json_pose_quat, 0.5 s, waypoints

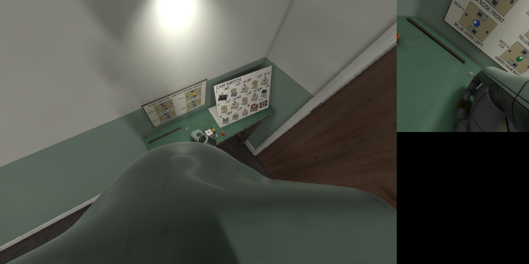R 491 -84 1, 3 1 -100, 96 29 3, 10, tips 23 36 128, 24 76 131, 8 54 76, -13 52 67. Camera 91 -14 965, 44 -10 -89, -22 -98 0
{"arm": {"position": [0.491, -0.084, 0.001], "rotation": [0.007, 0.594, 0.804, 0.013], "gripper": 0.010, "thumb": [0.023, 0.036, 0.128], "index": [0.024, 0.076, 0.131], "middle": [0.008, 0.054, 0.076], "ring": [-0.013, 0.052, 0.067]}}

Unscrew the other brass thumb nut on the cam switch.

{"arm": {"position": [0.495, -0.099, 0.053], "rotation": [0.010, 0.671, 0.742, 0.011], "gripper": 0.017, "thumb": [0.023, 0.032, 0.129], "index": [0.023, 0.081, 0.131], "middle": [0.008, 0.053, 0.083], "ring": [-0.013, 0.049, 0.076]}}
